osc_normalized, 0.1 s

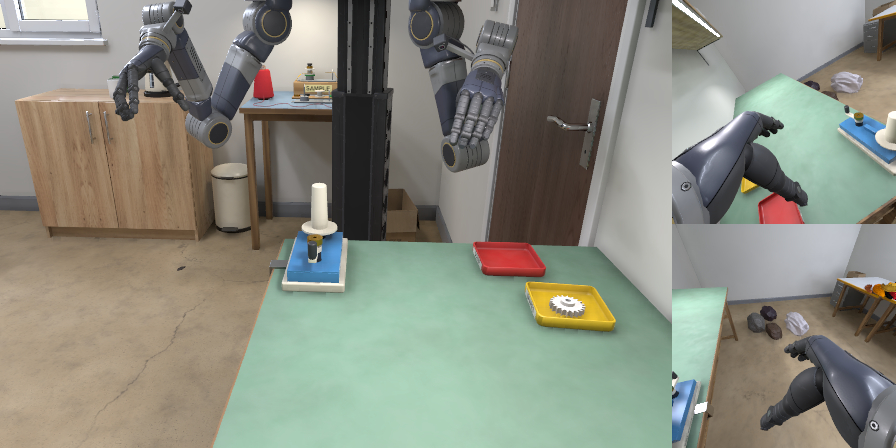R 498 -278 279, 27 49 -83, 92 -39 7, 96, tips 15 -12 123, 21 106 124, 4 106 125, -13 107 122, -28 104 102. L 442 287 239, 25 -24 -94, -97 -6 -24, 96, tips 15 12 123, 21 -106 124, 4 -106 125, -13 -107 122, -28 -104 102. Base. Camera 1400 305 459, -90 -23 -38, -25 97 1

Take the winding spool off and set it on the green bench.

[0.000, 0.000, 0.000, 0.000, 0.000, 0.000, -1.00, 0.000, 0.000, 0.000, 0.000, 0.000, 0.000, 0.000, 0.000, 0.000, 0.000, 0.000, 0.000, 0.000, 0.000, 0.000, 0.000, 0.000, 0.000, 0.000, 0.000, 0.000, -1.00, 0.000, 0.000, 0.000, 0.000, 0.000, 0.000, 0.000, 0.000, 0.000, 0.000, 0.000, 0.000, 0.000, 0.000, 0.000, 0.090, -0.150, 0.044]
